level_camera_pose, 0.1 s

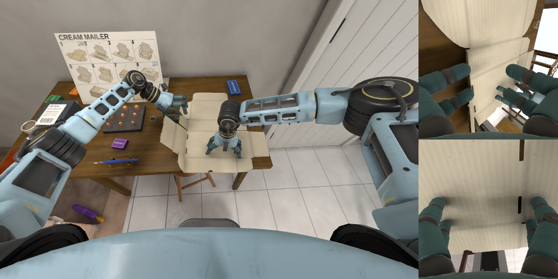R 62 567 301, 0 100 0, 99 0 -13, 112, tips 19 -66 131, 19 66 131, -19 66 131, -19 -66 131. L -108 512 451, 69 72 0, 72 -69 -1, 39, tips 19 28 112, 19 -28 112, -19 -26 111, -19 28 112. Base. Head 0 58. Camera 581, 0 85 53, 100 0 0
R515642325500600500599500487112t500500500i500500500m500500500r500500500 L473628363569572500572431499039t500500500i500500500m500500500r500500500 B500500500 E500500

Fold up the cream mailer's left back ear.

R516644325500600500599500487100t499500500i500493502m500493503r500503501 L482627363570572500572430500040m500497502 E500499
